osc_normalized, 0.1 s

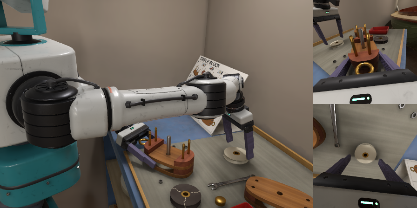R 686 -205 54, 25 -8 -97, 32 95 0, 110. L 438 -59 34, 25 -92 -31, -96 -26 0, 98. Base. Camera -59 -652 552, 58 72 -38, 79 -62 1

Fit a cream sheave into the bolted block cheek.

[0.001, -0.002, -0.048, 0.001, 0.000, 0.007, -0.72, 0.000, 0.000, 0.000, 0.000, 0.000, 0.000, -0.38, 0.000, 0.000, 0.000]
